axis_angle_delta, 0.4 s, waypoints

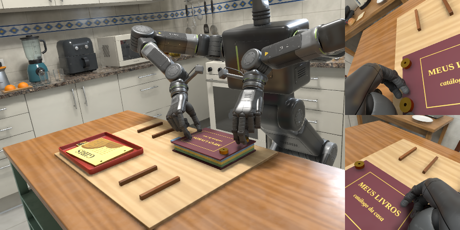R 430 -2 56, -13 45 -88, 96 28 0, 31, tips 17 15 124, 16 79 126, 6 44 72, -10 40 64, -21 39 58. L 393 169 62, 0 -1 -100, -95 -32 1, 31, tips 15 -24 124, 24 -70 125, 6 -70 125, -10 -40 66, -21 -39 60. Base. Camera 1058 671 395, -61 -74 -29, -75 65 -12

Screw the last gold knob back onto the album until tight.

right position: -0.1 -0.1 -0.4; rotation: -0.51 0.28 -0.81 0.3; gripper: 3.2; thumb: -0.2 0.0 0.0; index: 0.0 0.0 0.0; middle: 0.0 0.0 -0.1; little: 0.0 0.0 0.0
left position: 0.0 -0.1 0.0; rotation: 0.01 0.00 1.00 51.2; gripper: 3.1; thumb: 0.0 0.0 0.0; index: 0.0 0.0 0.0; middle: 0.0 0.0 0.0; ring: 0.0 0.0 0.0; little: 0.0 0.0 0.0
base: 0.0 0.0 0.0
